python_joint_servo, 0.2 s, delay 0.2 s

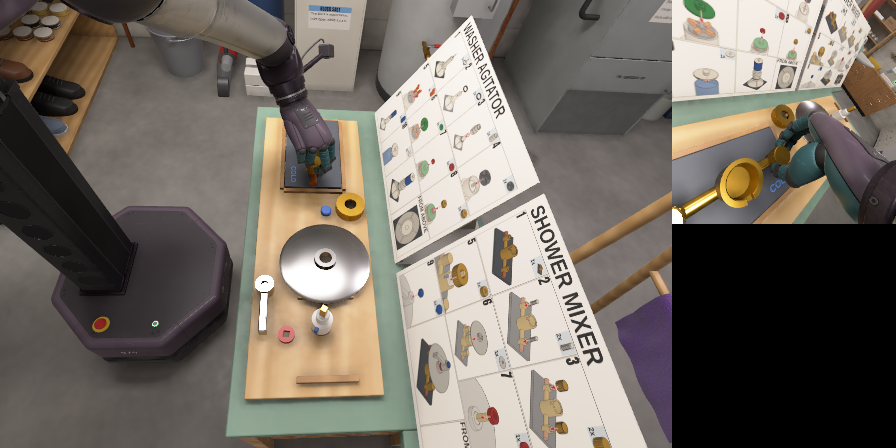R joints 36 95 49 95 44 -72 -45, 538 -43 68, 1 1 -100, 60 -80 0, 23, tips 15 25 125, 23 63 125, 6 64 125, -10 42 56, -22 42 51. Torso joints 899. Base. Camera 506 -571 668, 10 53 -84, 100 -4 9
arm.servo_j([0.635, 1.666, 0.852, 1.658, 0.773, -1.254, -0.778])
arm.gripper.move(0.023)
arm.move_thumb(0.015, 0.025, 0.125)
arm.move_index(0.023, 0.063, 0.125)
arm.move_middle(0.006, 0.064, 0.125)
arm.move_ring(-0.010, 0.042, 0.056)
arm.move_little(-0.022, 0.042, 0.051)
torso.move(0.899)
base.move(0.000, 0.000, 0.000)

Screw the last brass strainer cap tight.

arm.servo_j([0.501, 1.853, 1.146, 1.228, 1.219, -1.698, -0.302])
arm.gripper.move(0.008)
arm.move_thumb(0.018, 0.054, 0.116)
arm.move_index(0.022, 0.052, 0.122)
arm.move_middle(0.006, 0.053, 0.121)
arm.move_ring(-0.010, 0.043, 0.056)
torso.move(0.900)
